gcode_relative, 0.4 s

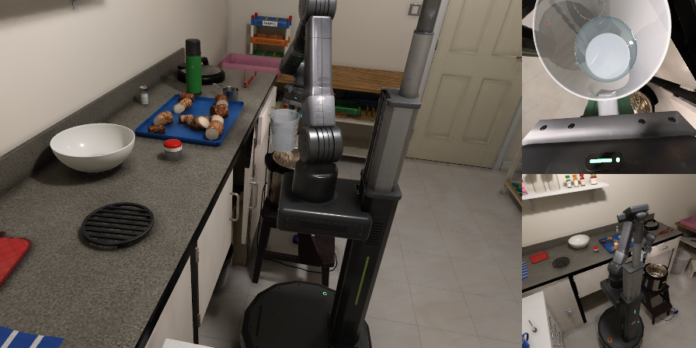R 155 -404 1012, 10 18 -98, 88 -48 0, 22. Base. Camera 154 1137 1640, 7 -86 -50, -99 -11 6

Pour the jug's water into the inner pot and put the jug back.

G91 G1 X-51.1 Y-75.5 Z-37.7 A-0.3 B0.2 C-10.3 S0.0
